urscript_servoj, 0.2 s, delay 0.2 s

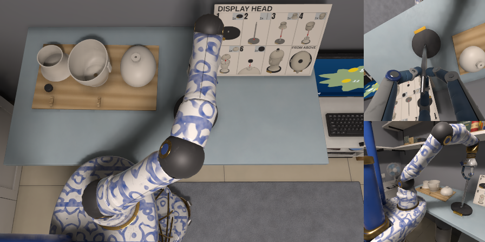R joints 83 41 76 85 -40 85 -45, 447 -272 289, -1 -1 -100, 80 61 -2, 9, tips 0 -14 145, 9 7 145, -10 7 145. Torso joints 572. Base. Camera -27 -206 1213, 33 0 -94, 1 -100 0
servoj([1.4520, 0.7151, 1.3185, 1.4856, -0.6913, 1.4765, -0.7786])
rq_move(239)
set_thumb([0.000, -0.014, 0.145])
set_index([0.009, 0.007, 0.145])
set_middle([-0.010, 0.007, 0.145])
set_torso([0.572])
set_base([0.000, 0.000, 0.0000])

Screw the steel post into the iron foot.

servoj([1.5229, 0.7475, 1.3975, 1.5243, -0.7306, 1.4957, -0.9795])
rq_move(255)
set_thumb([-0.001, 0.005, 0.134])
set_index([0.000, -0.004, 0.138])
set_middle([0.002, -0.009, 0.135])
set_torso([0.571])
